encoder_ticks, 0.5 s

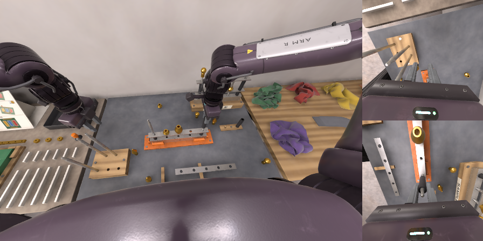R joints 123 36 -127 117 -64 16 76, 428 -158 1055, -1 0 -100, 100 -1 -1, 20. L joints 136 62 -138 115 -76 16 -151, 428 323 1081, 0 0 -100, 96 -29 1, 27. Torso joints 822. Base. Camera 126 -7 1520, 55 -6 -83, -11 -99 0
3446,2463,608,3376,1315,2235,2917,20,3598,2751,476,3353,1184,2226,331,27,822,0,0,2048

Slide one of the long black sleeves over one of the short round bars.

3368,2469,624,3359,1316,2171,2903,0,3599,2751,476,3353,1183,2226,331,27,821,0,0,2048
